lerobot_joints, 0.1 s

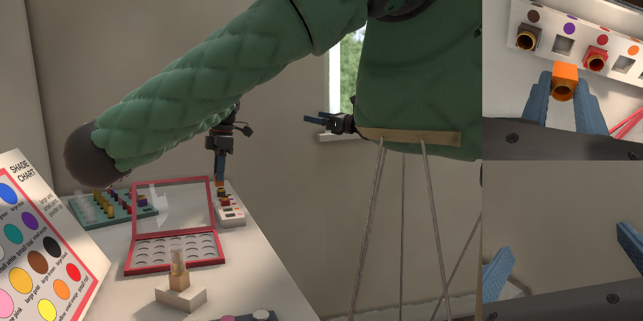R joints -25 88 -31 136 -72 -74 129, 510 -450 1004, 99 -2 17, -2 -100 1, 110. L joints 54 31 -77 118 53 -103 -49, 597 21 882, 10 11 -99, -77 64 -1, 24. Torso joints 766. Base. Camera -109 883 1155, 57 -79 -20, -82 -58 -5
{"right_j1.pos": -24.6, "right_j2.pos": 88.3, "right_j3.pos": -31.0, "right_j4.pos": 136.3, "right_j5.pos": -72.1, "right_j6.pos": -73.6, "right_j7.pos": 128.6, "right_grip.pos": 100, "left_j1.pos": 54.3, "left_j2.pos": 31.1, "left_j3.pos": -77.2, "left_j4.pos": 118.4, "left_j5.pos": 53.2, "left_j6.pos": -102.8, "left_j7.pos": -49.0, "left_grip.pos": 22, "t1.pos": 766.0, "forward.pos": 0.0, "left.pos": 0.0, "turn_left.pos": 0.0}

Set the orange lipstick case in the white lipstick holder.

{"right_j1.pos": -24.6, "right_j2.pos": 88.2, "right_j3.pos": -31.0, "right_j4.pos": 136.2, "right_j5.pos": -72.1, "right_j6.pos": -73.5, "right_j7.pos": 128.6, "right_grip.pos": 100, "left_j1.pos": 53.0, "left_j2.pos": 35.5, "left_j3.pos": -78.4, "left_j4.pos": 124.6, "left_j5.pos": 52.3, "left_j6.pos": -102.2, "left_j7.pos": -50.2, "left_grip.pos": 16, "t1.pos": 766.0, "forward.pos": 0.0, "left.pos": -0.1, "turn_left.pos": 0.0}
